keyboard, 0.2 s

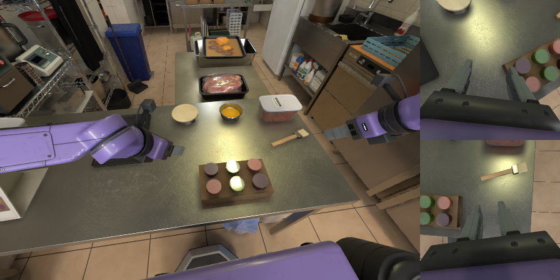R 361 342 306, -17 86 47, 94 0 34, 30. L -122 390 295, 29 80 52, 88 0 -48, 64. Base. Head -10 51. Camera 575, 0 77 63, 100 0 0

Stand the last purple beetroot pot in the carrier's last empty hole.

esc
